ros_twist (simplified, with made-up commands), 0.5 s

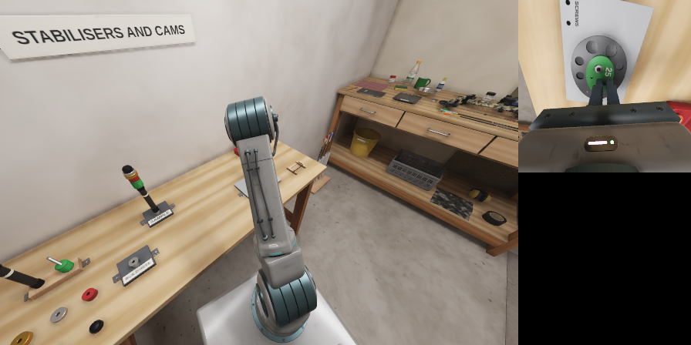R 544 -217 51, 0 2 -100, 89 45 1, 7. Base. Camera -5 108 645, 63 -37 -68, -51 -86 0

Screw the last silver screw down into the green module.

twist: {linear: {x: 0.000, y: -0.001, z: -0.001}, angular: {x: 0.00, y: 0.03, z: -2.14}}
gripper: {position: 0.000}
cmd_vel: {linear: {x: 0.000, y: 0.000}, angular: {z: 0.000}}
